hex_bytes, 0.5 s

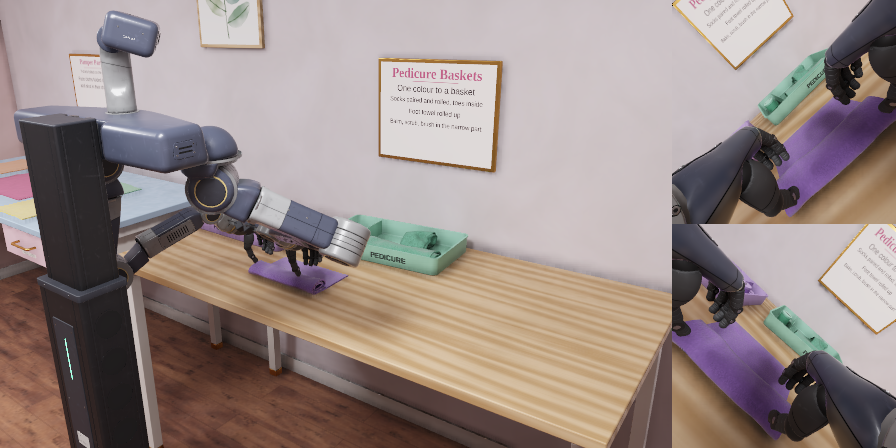R -110 674 1607, 12 97 21, 45 -24 86, 38, tips 15 21 124, 21 73 126, 4 73 126, -12 74 121, -27 75 109. L -237 674 1707, 17 97 16, -72 24 -65, 38, tips 15 -21 124, 21 -73 125, 4 -73 125, -12 -74 122, -28 -76 109. Base. Camera 751, -1 32 95, 100 2 0

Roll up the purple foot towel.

8077D08317897D981493E7FE7E980080080C80080080C80180080C80180080080080D83E8278648047FF9628008008008007F48008008008008007F4800800800800800800800
